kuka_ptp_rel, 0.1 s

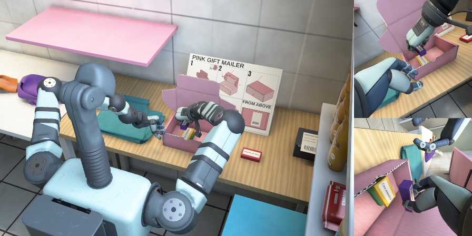R joints 117 16 38 81 -1 -14 -106, 635 -28 909, 54 1 -84, -1 100 1, 21, tips 12 21 105, 18 53 106, 4 54 106, -10 52 102. L joints 114 32 69 116 50 19 3, 506 33 927, -2 -43 -90, -100 -5 5, 19, tips 13 -24 104, 17 -55 105, 3 -55 105, -11 -55 102. Torso joints 672. Base. Camera -437 -436 1920, 70 29 -65, 36 -93 -3

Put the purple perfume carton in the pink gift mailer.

R: PTP_REL {A1 -0.19, A2 -0.01, A3 -0.06, A4 -0.43, A5 -0.11, A6 -0.28, A7 -0.08}
R: GRIP(5.4)
L: PTP_REL {A1 -0.07, A2 -0.20, A3 -0.01, A4 -0.19, A5 -0.04, A6 0.01, A7 0.01}
L: GRIP(19.1)
